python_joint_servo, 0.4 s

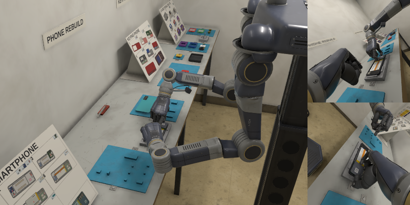R joints -7 11 3 82 37 -87 -88, 419 -68 21, 7 2 -100, 1 100 2, 23, tips 17 20 107, 16 73 108, 6 44 68, -10 41 60, -21 40 55. L joints 15 -4 9 82 86 -85 -102, 410 109 92, 35 -65 -68, -32 59 -74, 0, tips 21 -44 80, 17 -48 124, 6 -43 74, -10 -40 66, -22 -39 60. Torso joints 689. Base. Camera 120 1131 849, 24 -84 -49, -96 -29 2
right.servo_j([-0.120, 0.196, 0.058, 1.427, 0.649, -1.513, -1.529])
right.gripper.move(0.023)
right.move_thumb(0.017, 0.020, 0.107)
right.move_index(0.016, 0.073, 0.108)
right.move_middle(0.006, 0.044, 0.068)
right.move_ring(-0.010, 0.041, 0.060)
right.move_little(-0.021, 0.040, 0.055)
left.servo_j([0.258, -0.071, 0.160, 1.430, 1.505, -1.479, -1.774])
left.gripper.move(0.000)
left.move_thumb(0.021, -0.044, 0.080)
left.move_index(0.017, -0.048, 0.124)
left.move_middle(0.006, -0.043, 0.074)
left.move_ring(-0.010, -0.040, 0.066)
left.move_little(-0.022, -0.039, 0.060)
torso.move(0.689)
base.move(0.000, 0.000, 0.000)

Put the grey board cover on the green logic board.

right.servo_j([-0.118, 0.197, 0.059, 1.428, 0.649, -1.515, -1.530])
right.gripper.move(0.027)
right.move_thumb(0.014, 0.017, 0.107)
right.move_index(0.016, 0.076, 0.108)
right.move_middle(0.006, 0.044, 0.069)
right.move_ring(-0.010, 0.040, 0.060)
right.move_little(-0.021, 0.039, 0.056)
left.move_thumb(0.021, -0.045, 0.081)
left.move_index(0.017, -0.047, 0.124)
left.move_ring(-0.010, -0.040, 0.067)
left.move_little(-0.022, -0.039, 0.059)
